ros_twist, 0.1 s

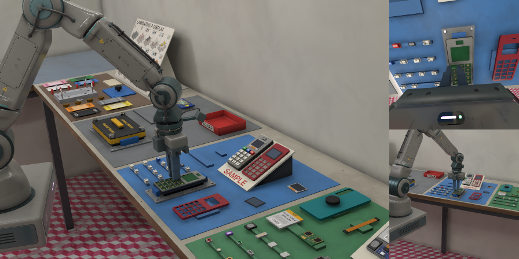R 518 -76 39, 1 0 -100, 29 -96 0, 13. Base. Camera 404 -1283 631, 13 92 -36, 98 -17 -7

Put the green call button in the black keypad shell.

twist: {linear: {x: 0.000, y: 0.000, z: -0.004}, angular: {x: 0.00, y: 0.00, z: 0.00}}
gripper: {position: 0.018}
cmd_vel: {linear: {x: 0.000, y: 0.000}, angular: {z: 0.00}}
